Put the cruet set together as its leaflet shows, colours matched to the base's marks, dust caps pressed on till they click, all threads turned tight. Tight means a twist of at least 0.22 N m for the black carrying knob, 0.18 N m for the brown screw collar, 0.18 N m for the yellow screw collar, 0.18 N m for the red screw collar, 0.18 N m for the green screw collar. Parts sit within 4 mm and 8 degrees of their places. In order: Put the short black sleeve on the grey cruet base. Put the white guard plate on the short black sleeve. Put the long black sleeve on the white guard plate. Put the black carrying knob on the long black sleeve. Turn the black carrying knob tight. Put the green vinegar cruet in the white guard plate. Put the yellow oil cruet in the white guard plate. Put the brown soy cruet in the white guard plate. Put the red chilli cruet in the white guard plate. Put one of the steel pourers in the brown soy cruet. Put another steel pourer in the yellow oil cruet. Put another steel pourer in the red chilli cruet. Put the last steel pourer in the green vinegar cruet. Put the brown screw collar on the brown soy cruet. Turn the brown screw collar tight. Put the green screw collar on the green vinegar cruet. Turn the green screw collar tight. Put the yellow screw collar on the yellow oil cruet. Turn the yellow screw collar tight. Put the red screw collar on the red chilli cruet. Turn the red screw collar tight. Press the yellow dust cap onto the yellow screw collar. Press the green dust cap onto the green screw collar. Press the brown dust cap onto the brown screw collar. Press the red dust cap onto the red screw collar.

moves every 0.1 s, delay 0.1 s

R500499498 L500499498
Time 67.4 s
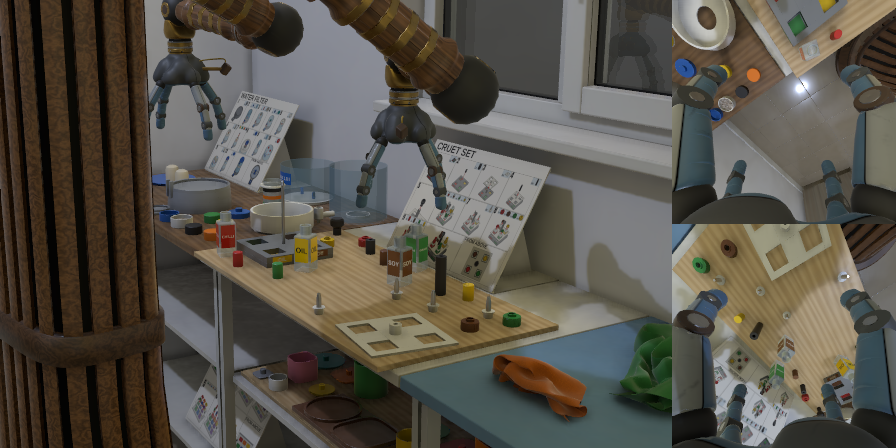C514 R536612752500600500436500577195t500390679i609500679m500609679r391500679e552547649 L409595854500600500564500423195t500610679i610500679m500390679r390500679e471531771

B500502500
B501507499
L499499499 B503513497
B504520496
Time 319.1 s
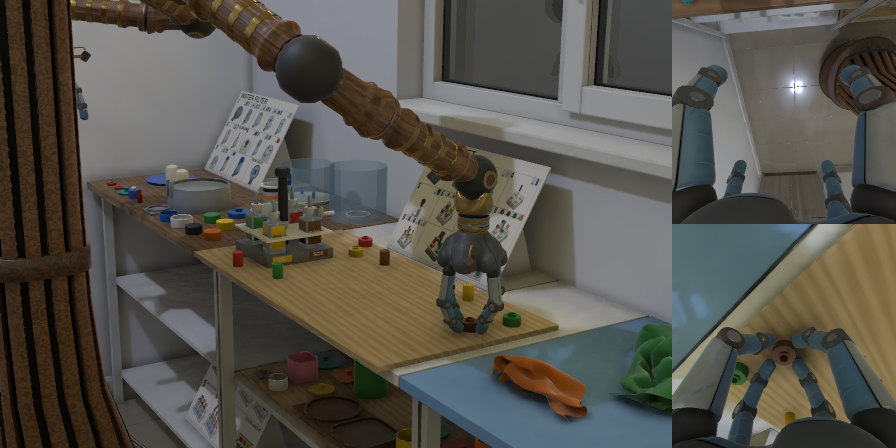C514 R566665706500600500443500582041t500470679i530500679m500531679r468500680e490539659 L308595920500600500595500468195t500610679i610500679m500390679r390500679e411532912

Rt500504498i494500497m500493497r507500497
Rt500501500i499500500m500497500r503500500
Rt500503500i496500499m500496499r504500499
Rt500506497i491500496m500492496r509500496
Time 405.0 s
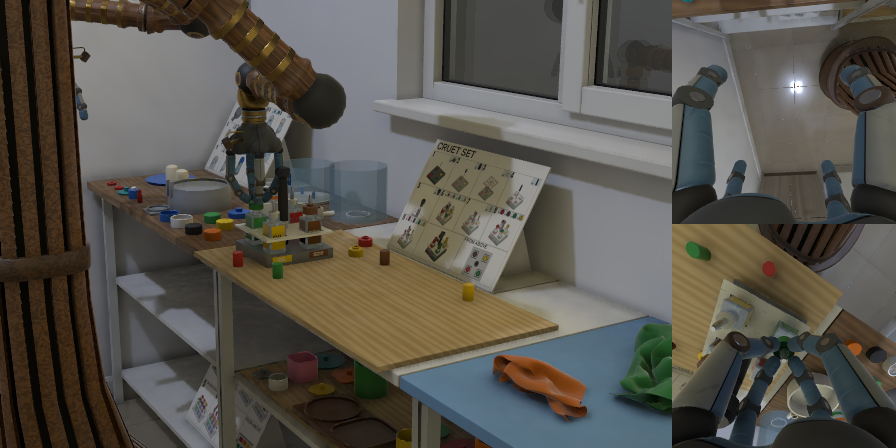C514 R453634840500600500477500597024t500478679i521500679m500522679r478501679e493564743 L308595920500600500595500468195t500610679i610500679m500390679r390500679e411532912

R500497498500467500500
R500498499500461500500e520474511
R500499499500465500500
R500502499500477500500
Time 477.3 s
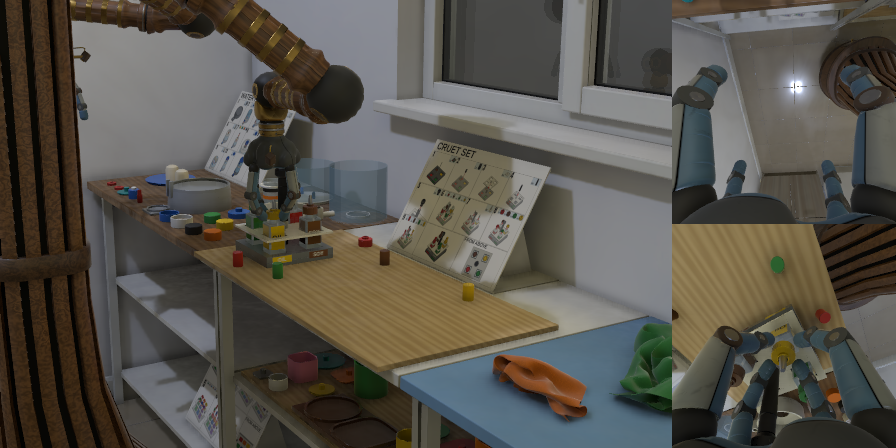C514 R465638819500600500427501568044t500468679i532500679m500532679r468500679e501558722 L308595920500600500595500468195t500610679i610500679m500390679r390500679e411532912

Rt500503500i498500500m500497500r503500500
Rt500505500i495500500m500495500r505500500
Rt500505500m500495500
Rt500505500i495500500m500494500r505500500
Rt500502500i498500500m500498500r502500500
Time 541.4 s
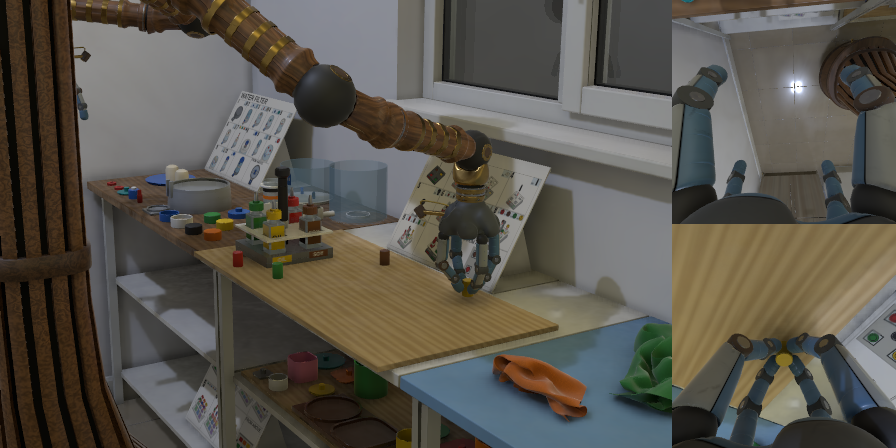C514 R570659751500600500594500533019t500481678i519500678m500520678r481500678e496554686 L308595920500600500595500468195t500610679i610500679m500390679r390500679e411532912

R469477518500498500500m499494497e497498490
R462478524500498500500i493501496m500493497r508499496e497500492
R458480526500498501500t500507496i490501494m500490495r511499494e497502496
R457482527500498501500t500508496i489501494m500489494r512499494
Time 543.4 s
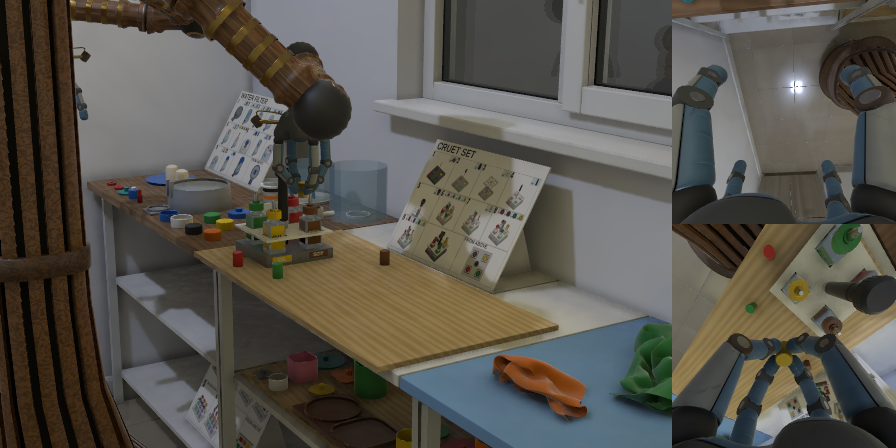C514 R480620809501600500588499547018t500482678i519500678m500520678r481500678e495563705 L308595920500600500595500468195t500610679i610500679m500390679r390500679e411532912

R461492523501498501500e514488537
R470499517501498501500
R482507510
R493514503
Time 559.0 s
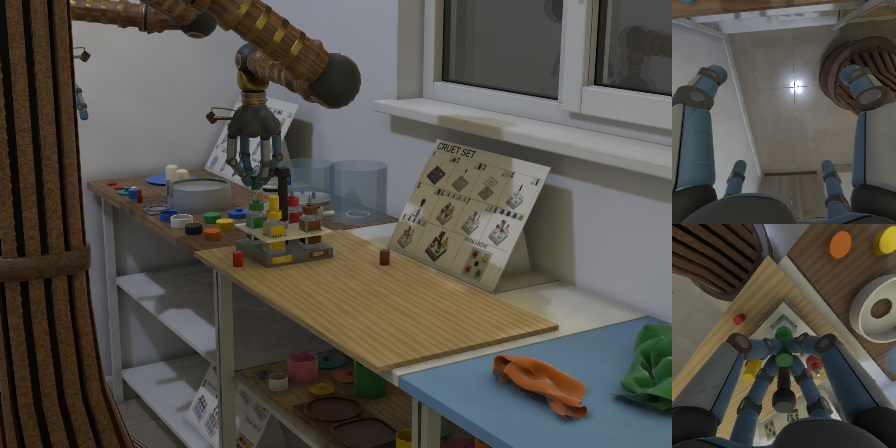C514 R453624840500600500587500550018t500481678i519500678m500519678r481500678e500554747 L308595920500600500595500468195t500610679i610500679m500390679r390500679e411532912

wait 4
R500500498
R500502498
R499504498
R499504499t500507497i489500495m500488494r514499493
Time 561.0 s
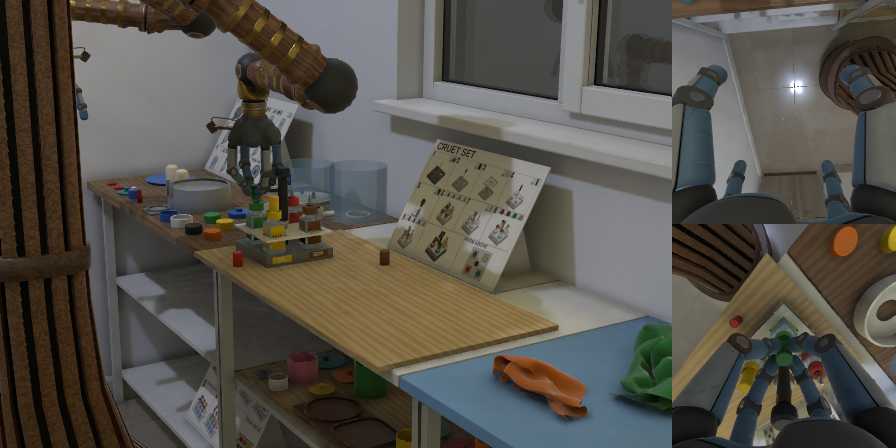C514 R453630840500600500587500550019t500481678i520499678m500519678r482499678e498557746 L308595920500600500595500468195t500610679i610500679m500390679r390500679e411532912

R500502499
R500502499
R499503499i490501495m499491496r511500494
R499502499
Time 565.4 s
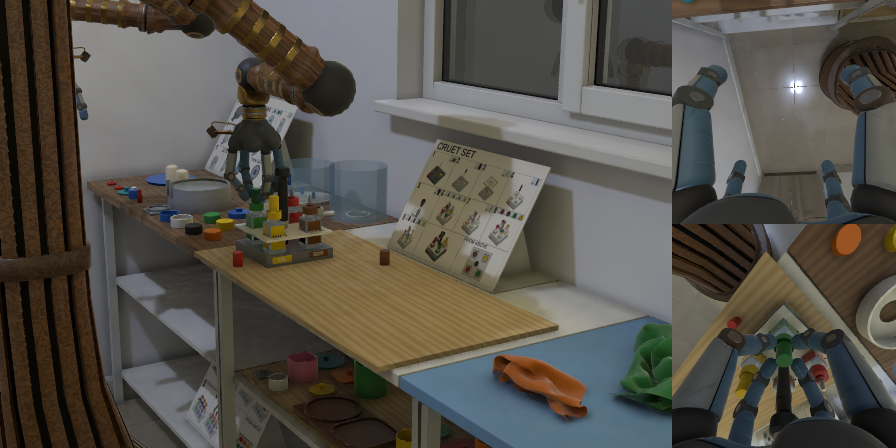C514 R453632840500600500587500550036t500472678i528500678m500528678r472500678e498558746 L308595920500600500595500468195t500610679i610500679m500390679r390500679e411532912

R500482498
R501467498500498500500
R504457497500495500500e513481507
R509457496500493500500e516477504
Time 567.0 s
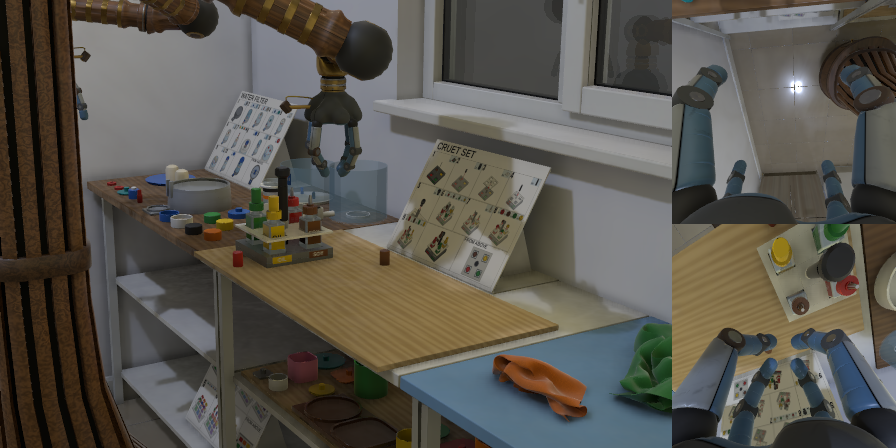C514 R502615823499600500561500579036t500472678i528500678m500528678r472500678e514537721 L308595920500600500595500468195t500610679i610500679m500390679r390500679e411532912

R544525483500490500500e500499487
R540530485501491500500e499502492
R534534487501492499500
R527537490501492499500
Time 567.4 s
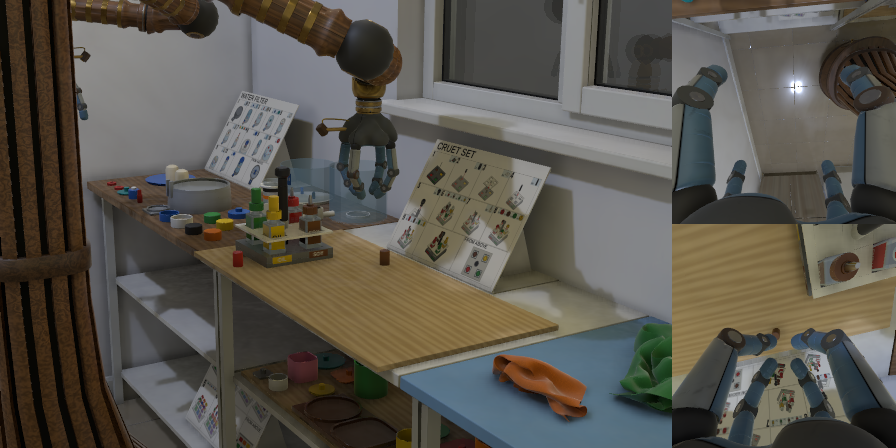C514 R521627817499600500549501587036t500472678i528500678m500528678r472500678e514537715 L308595920500600500595500468195t500610679i610500679m500390679r390500679e411532912

R519540493500492499500
R511543495500492499500e494512510
R506539497501493499500
R502529498501496499500
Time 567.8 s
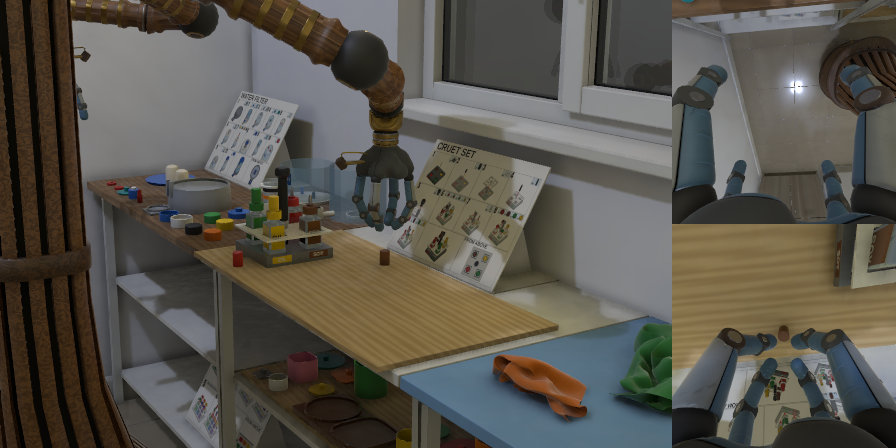C514 R530646814499600500537501593036t500472678i528500678m500528678r472500678e512541716 L308595920500600500595500468195t500610679i610500679m500390679r390500679e411532912

R499518499
R498509499
R498503499500500499500
R499500499
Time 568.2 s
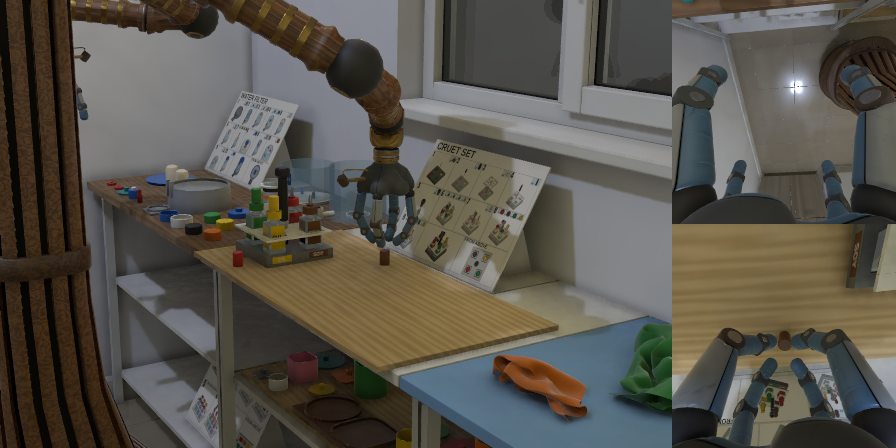C514 R530653814500600500535500594036t500472678i528500678m500528678r472500678e510545718 L308595920500600500595500468195t500610679i610500679m500390679r390500679e411532912

hold
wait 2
R500508499
R500516499
R499519499
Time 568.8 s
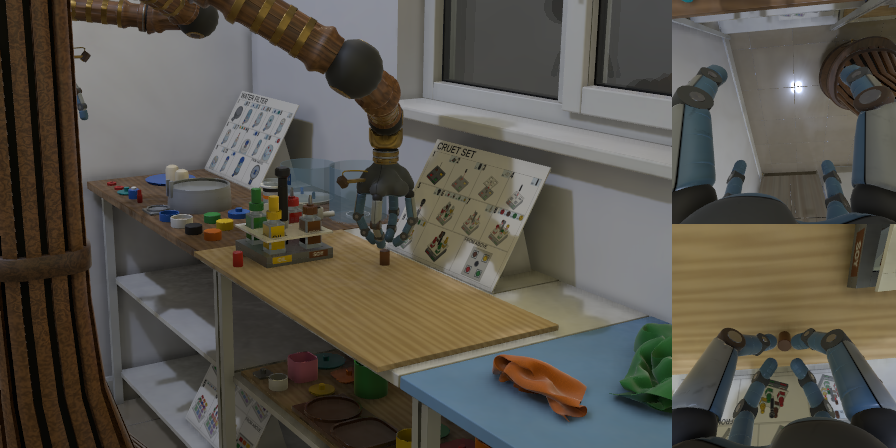C514 R530654814500600500535500594036t500472678i528500678m500528678r472500678e509546719 L308595920500600500595500468195t500610679i610500679m500390679r390500679e411532912

R499518499e496506508
R500513499
R500505499
hold
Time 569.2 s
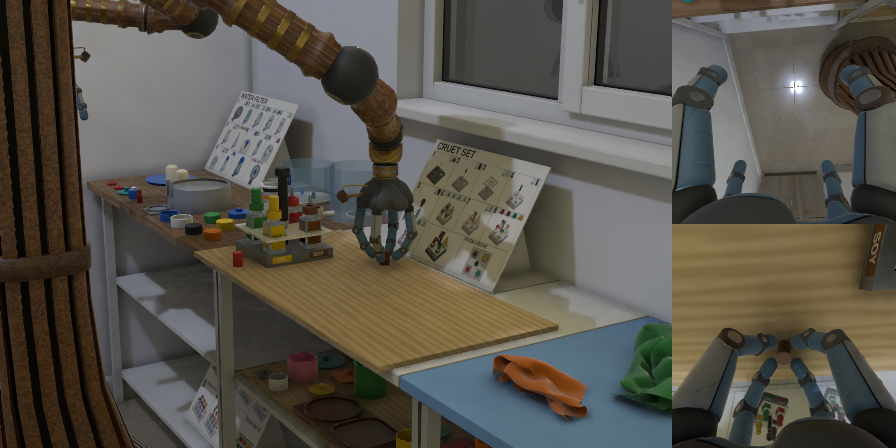C514 R530662814500600500535500594036t500472678i528500678m500528678r472500678e507549721 L308595920500600500595500468195t500610679i610500679m500390679r390500679e411532912

hold
hold
Rt500504500i496500500m500496500r504500500
hold
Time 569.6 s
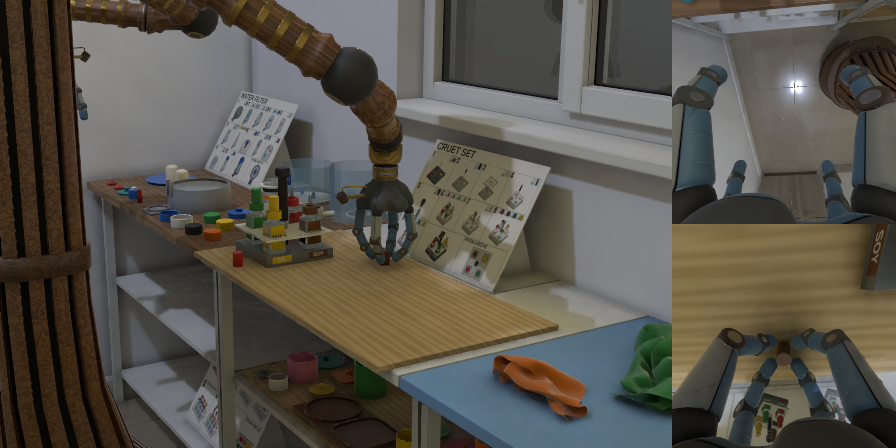C514 R530663814500600500535500594036t500472678i528500678m500528678r472500678e507549721 L308595920500600500595500468195t500610679i610500679m500390679r390500679e411532912

Rt500504500m500496500r504500500
Rt500504500i496500500m500496500r505500500
Rt500504500i496500500m500496500
Rt500504500m500495500r504500500
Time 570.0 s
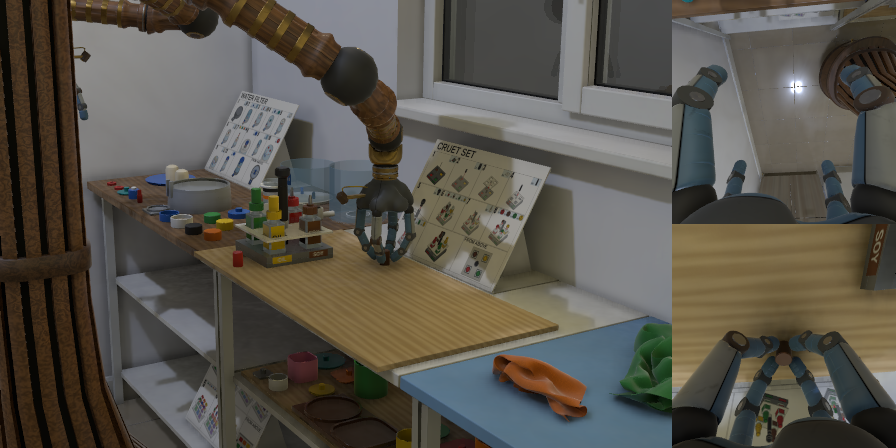C514 R530663814500600500535500594028t500477679i524500678m500524679r476500679e507549721 L308595920500600500595500468195t500610679i610500679m500390679r390500679e411532912

Rt500502499i497500498m500497498r503500498
Rt500505497i492500496m500492496r508500496
Rt500508496i488500494m500488494r513500494
Rt500508496r512500494
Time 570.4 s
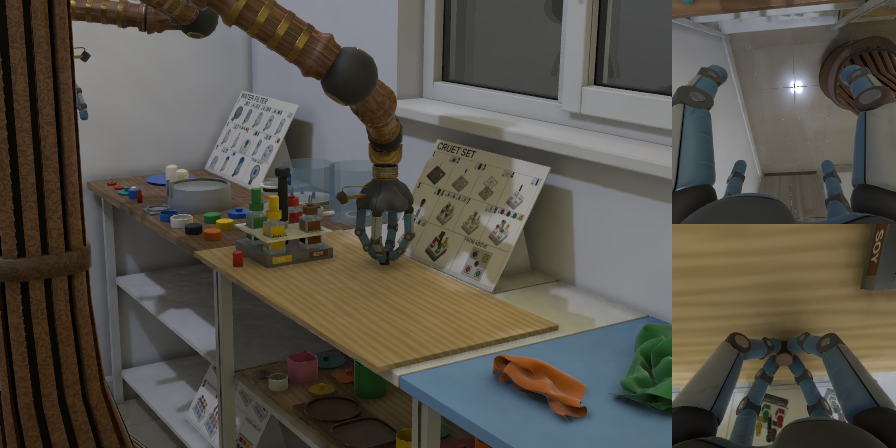C514 R530663814500600500535500594020t500481678i520500677m500520678r481500678e507549721 L308595920500600500595500468195t500610679i610500679m500390679r390500679e411532912

hold
hold
hold
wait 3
R499495499500499500500
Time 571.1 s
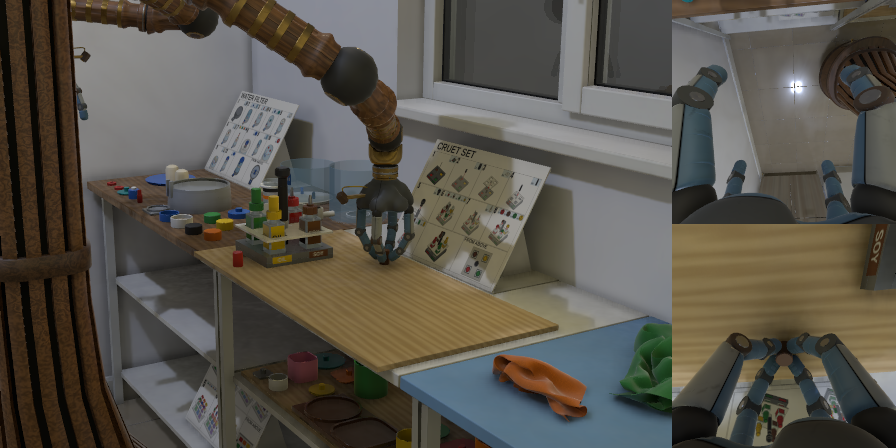C514 R530663814500600500535500594018t500481678i519500677m500519678r481500678e507549721 L308595920500600500595500468195t500610679i610500679m500390679r390500679e411532912

R499489499
R494481500501495500500
R485473504500489500500
R477468507500485500500e510483501
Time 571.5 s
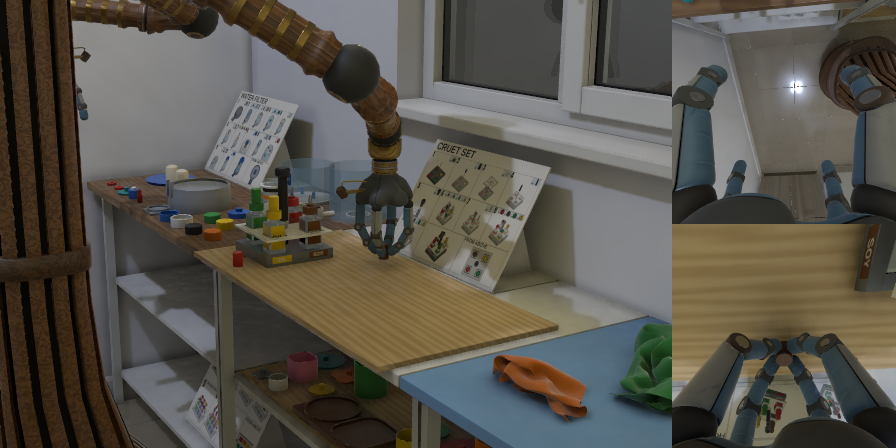C514 R529658815500600500531500595018t500481678i519500677m500519678r481500678e508548720 L308595920500600500595500468195t500610679i610500679m500390679r390500679e411532912

R472467509500483500500
R469468510500483501500
R468468511499482501500
R468468511499482500500
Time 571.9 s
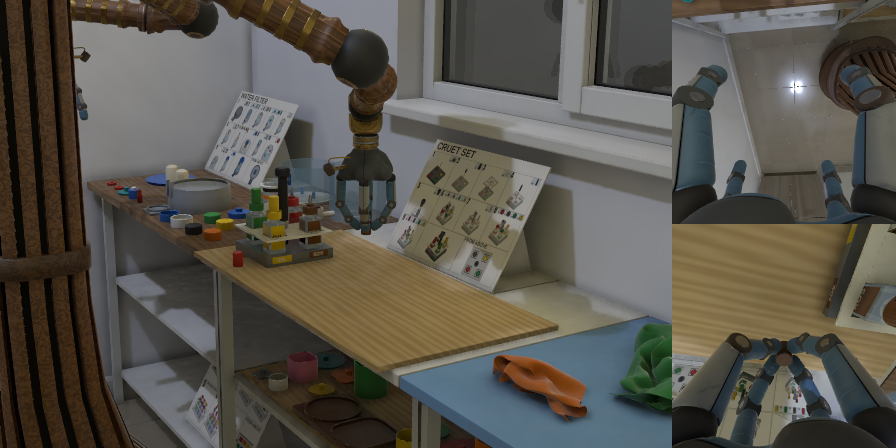C514 R517644819501600501507499600018t500481678i519500677m500519678r481500678e512540719 L308595920500600500595500468195t500610679i610500679m500390679r390500679e411532912

R468469511500482501500e509482514
R467470511500483501500
R467470510500483501500
R467471511500482501500
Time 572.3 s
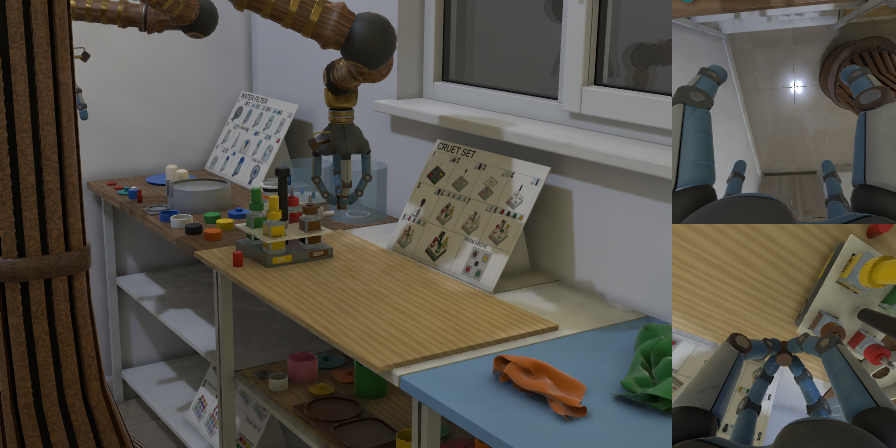C514 R503630824501600500480500598018t500481678i519500677m500519678r481500678e516533724 L308595920500600500595500468195t500610679i610500679m500390679r390500679e411532912

R467473511499483500500
R470479510499485500500
R478490507500489501500e501492517
R487502504500494501500
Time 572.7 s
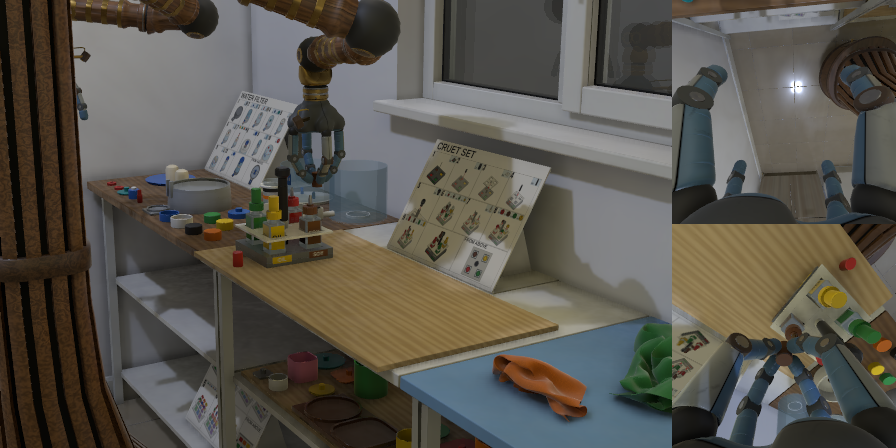C514 R489619830501600500456501590018t500481678i519500677m500519678r481500678e518527732 L308595920500600500595500468195t500610679i610500679m500390679r390500679e411532912

R495513500
R499515498
R500509498
hold
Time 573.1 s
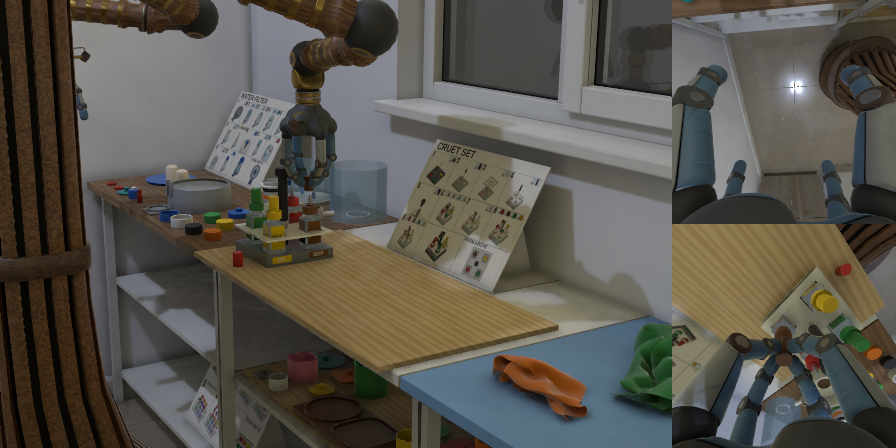C514 R486623831500600500451500587018t500481678i519500677m500519678r481500678e517528734 L308595920500600500595500468195t500610679i610500679m500390679r390500679e411532912

R499500499
hold
hold
hold
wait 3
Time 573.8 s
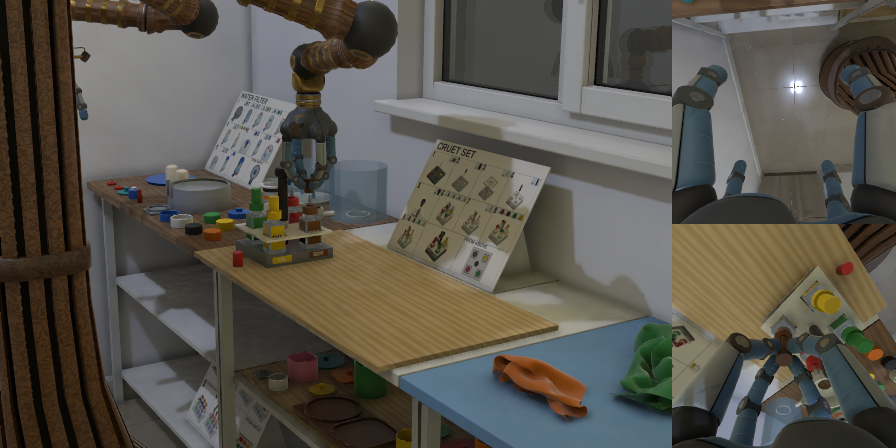C514 R486624831500600500451500587018t500481678i519500677m500519678r481500678e517529735 L308595920500600500595500468195t500610679i610500679m500390679r390500679e411532912

R500501499i490499494m501489494
R500503499
R500504498
R500503498
R500503499
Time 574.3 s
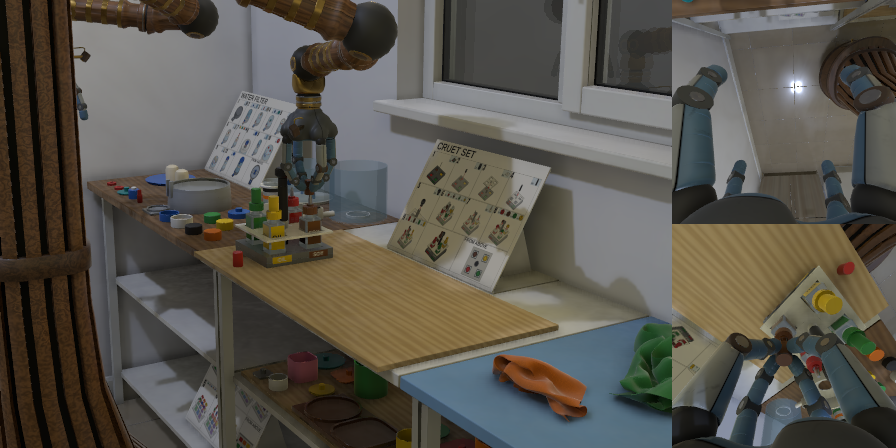C514 R486625831500600500451500587018t500481678i519500677m500519678r481500678e517530735 L308595920500600500595500468195t500610679i610500679m500390679r390500679e411532912

R500504499
R500504499
R501502499
R501502498
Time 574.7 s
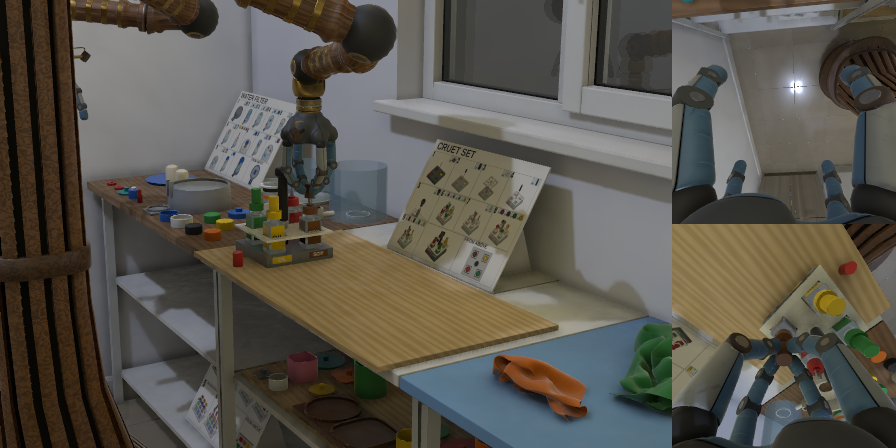C514 R486627831500600500451500587018t500481678i519500677m500519678r481500678e516531735 L308595920500600500595500468195t500610679i610500679m500390679r390500679e411532912

R500502498
R499502499
R499502499
R500502499
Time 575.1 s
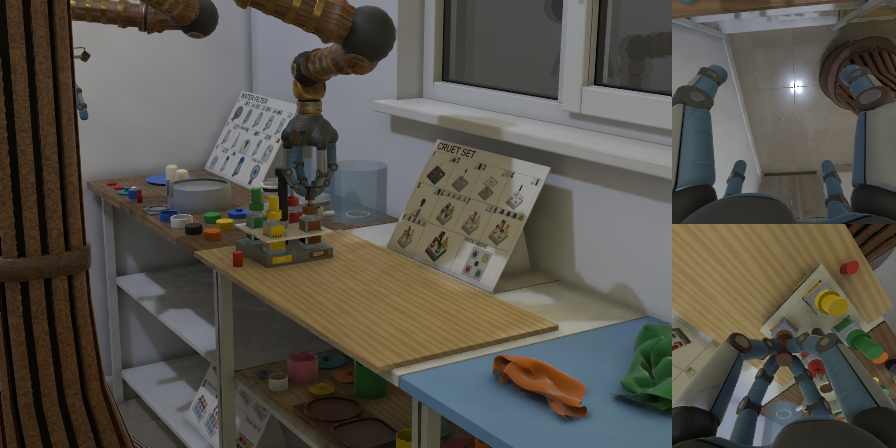C514 R486628831500600500451500587018t500481678i519500677m500519678r481500678e516531735 L308595920500600500595500468195t500610679i610500679m500390679r390500679e411532912

R500502498
R499503498
R499503499
R499503499
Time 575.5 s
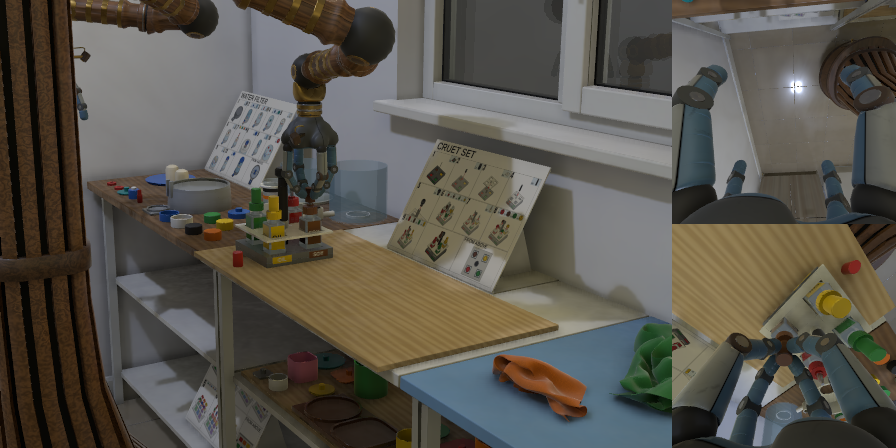C514 R486629831500600500451500587018t500481678i519500677m500519678r481500678e516532735 L308595920500600500595500468195t500610679i610500679m500390679r390500679e411532912

R499503498
R499503498i490500496m500490495
R500502499
R500503499
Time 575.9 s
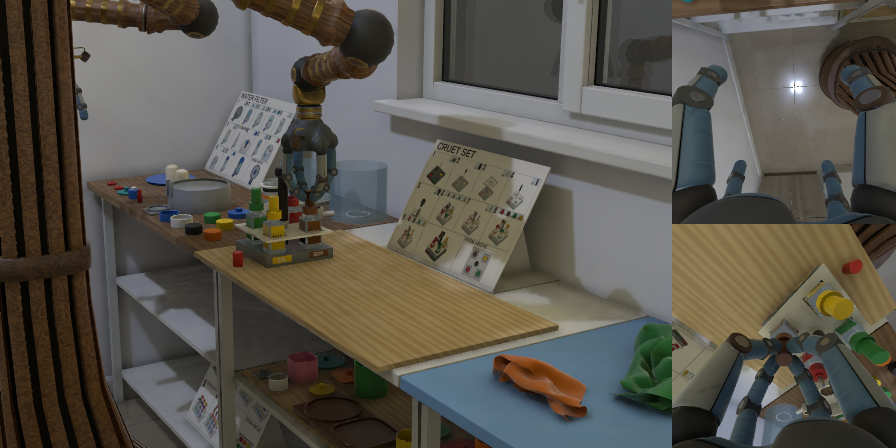C514 R486631831500600500451500587018t500481678i519500677m500519678r481500678e515533735 L308595920500600500595500468195t500610679i610500679m500390679r390500679e411532912

R500502498
R500501498
hold
hold
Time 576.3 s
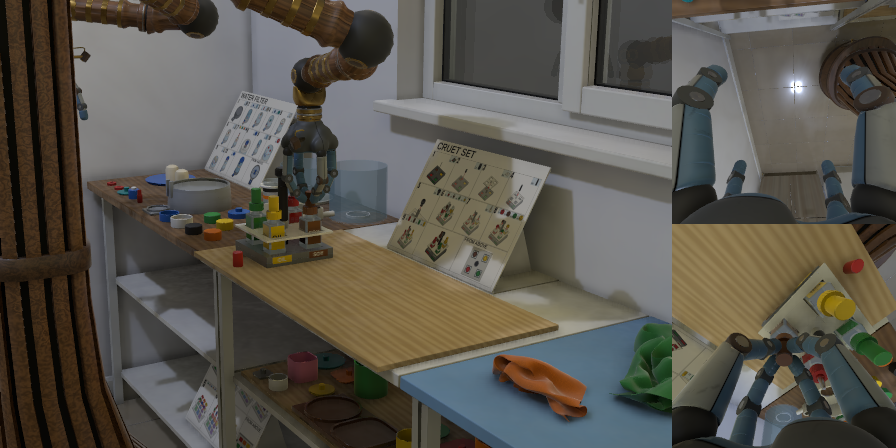C514 R486632831500600500451500587018t500481678i519500678m500519678r481500678e515533735 L308595920500600500595500468195t500610679i610500679m500390679r390500679e411532912

R500502498t500512493i482499490m500483490r517500490
R500503498t500517490i475500485m500476485r524500485
R499504498t500518489i475500484m500475484r525500484
R499505498
R500506498m500476485
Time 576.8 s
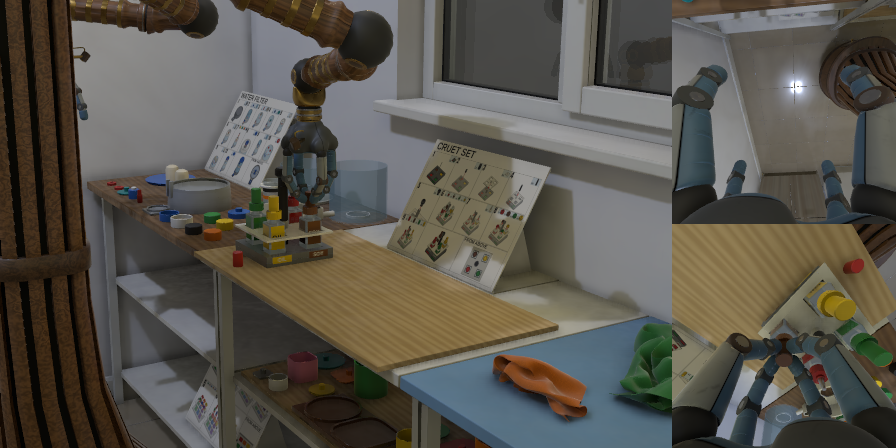C514 R486632831500600500451500587017t500482677i518500677m500518677r482500677e515534735 L308595920500600500595500468195t500610679i610500679m500390679r390500679e411532912

R500506498
hold
hold
R500500499
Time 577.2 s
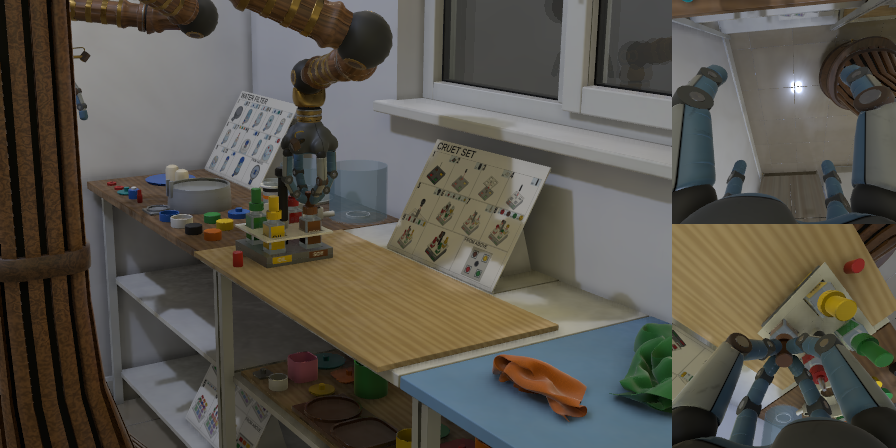C514 R486632831500600500451500587017t500482677i518500677m500518677r482500677e515534735 L308595920500600500595500468195t500610679i610500679m500390679r390500679e411532912

hold
hold
hold
R499499498
